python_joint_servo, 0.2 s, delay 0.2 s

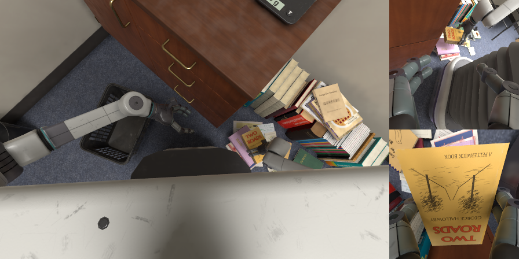R joints 0 44 -53 78 15 -32 -61, 215 -393 228, 0 0 -100, -39 92 0, 105, tips 0 -60 146, 12 61 147, -12 61 147. L joints 36 45 -71 97 -80 40 -146, 341 2 517, -19 -78 -60, -87 -15 47, 78, tips 0 48 145, 12 -47 147, -12 -47 147. Torso joints 108. Camera 221 -4 1214, 12 -2 -99, -5 -100 2
right.servo_j([-0.009, 0.775, -0.919, 1.359, 0.255, -0.553, -1.072])
right.gripper.move(0.105)
right.move_thumb(0.000, -0.060, 0.146)
right.move_index(0.012, 0.061, 0.147)
right.move_middle(-0.012, 0.061, 0.147)
left.servo_j([0.630, 0.794, -1.242, 1.686, -1.404, 0.698, -2.542])
left.gripper.move(0.078)
left.move_thumb(0.000, 0.048, 0.145)
left.move_index(0.012, -0.047, 0.147)
left.move_middle(-0.012, -0.047, 0.147)
torso.move(0.108)

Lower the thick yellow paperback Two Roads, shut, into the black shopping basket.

right.servo_j([-0.124, 0.796, -0.816, 1.425, 0.165, -0.451, -0.963])
right.gripper.move(0.090)
right.move_thumb(0.000, -0.029, 0.146)
right.move_index(0.012, 0.033, 0.148)
right.move_middle(-0.012, 0.033, 0.148)
left.servo_j([0.632, 0.776, -1.252, 1.680, -1.422, 0.687, -2.527])
